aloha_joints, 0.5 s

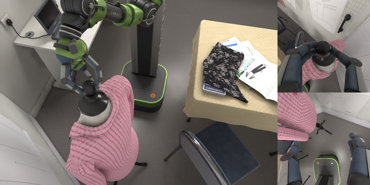R joints 22 -2 87 61 -82 56, 537 -247 945, 50 19 -85, -5 -97 -25, 126, tips 0 -75 146, 12 74 147, -12 74 147. L joints -27 54 77 -17 -74 133, 801 -5 1418, 58 49 -66, 64 -77 -1, 31, tips 0 24 144, 12 -24 147, -12 -24 146. Torso joints 816. Camera 1063 214 1921, -48 -12 -87, -22 98 -1
[-0.474, 0.950, 1.340, -0.296, -1.288, 2.328, 0.25, 0.000, 0.024, 0.144, 0.012, -0.024, 0.147, -0.012, -0.024, 0.146, 0.381, -0.028, 1.524, 1.063, -1.439, 0.985, 1.00, 0.000, -0.075, 0.146, 0.012, 0.074, 0.147, -0.012, 0.074, 0.147, 0.816]

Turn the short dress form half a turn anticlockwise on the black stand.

[-0.540, 1.116, 0.986, -0.674, -1.285, 2.744, 0.13, 0.000, 0.001, 0.136, 0.012, -0.004, 0.139, -0.012, -0.004, 0.139, 0.382, -0.028, 1.525, 1.064, -1.439, 0.984, 1.00, 0.000, -0.075, 0.146, 0.012, 0.074, 0.147, -0.012, 0.074, 0.147, 0.816]
